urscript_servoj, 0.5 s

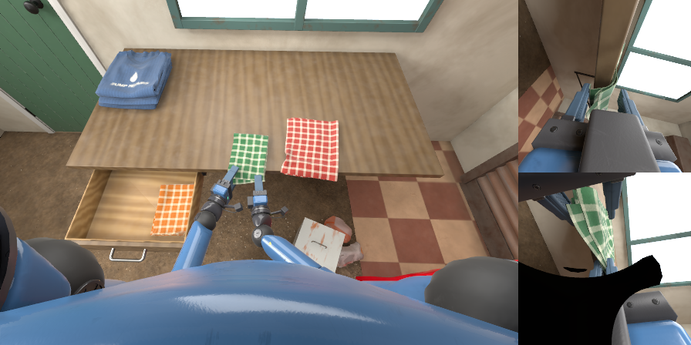R joints -49 -4 70 -108 -45 30, 488 23 804, 99 12 -9, 9 0 100, 10. L joints -4 -12 75 137 -28 -50, 515 116 795, 92 -38 -9, 9 0 100, 53. Torso joints 688. Base. Camera 95 3 1595, 47 2 -88, 4 -100 0
servoj([-0.8482, -0.0775, 1.2277, -1.8931, -0.7778, 0.5276]) # right
rq_move(227) # right
servoj([-0.0662, -0.2050, 1.3156, 2.3887, -0.4852, -0.8765]) # left
rq_move(111) # left
set_torso([0.688])
set_base([0.000, 0.000, 0.0000])

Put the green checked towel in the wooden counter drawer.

servoj([-0.8485, -0.0775, 1.2274, -1.8942, -0.7786, 0.5295]) # right
rq_move(239) # right
servoj([-0.0598, -0.2368, 1.3616, 2.3669, -0.4823, -0.8559]) # left
rq_move(149) # left
